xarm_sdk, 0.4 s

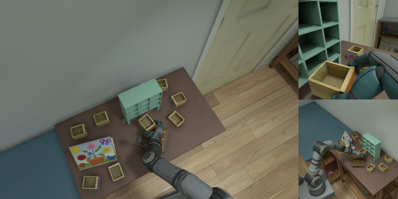R 568 108 103, 67 22 -71, 32 -95 2, 48, tips 12 8 105, 20 68 106, 6 69 105. Base. Camera 290 235 1098, 38 -16 -91, -34 -94 2
arm.set_servo_cartesian([568.1, 107.9, 102.8, 178.8, -44.9, 19.7])
arm.set_gripper_position(502)
arm.move_thumb(12.3, 8.2, 104.6)
arm.move_index(20.0, 68.3, 105.6)
arm.move_middle(5.8, 68.5, 105.4)
base.move(0.0, 0.0, 0.0)

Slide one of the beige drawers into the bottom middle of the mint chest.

arm.set_servo_cartesian([581.7, 97.3, 110.0, 179.7, -43.0, 8.2])
arm.set_gripper_position(345)
arm.move_thumb(13.8, 29.9, 101.5)
arm.move_index(19.1, 56.9, 104.5)
arm.move_middle(5.5, 57.9, 103.4)
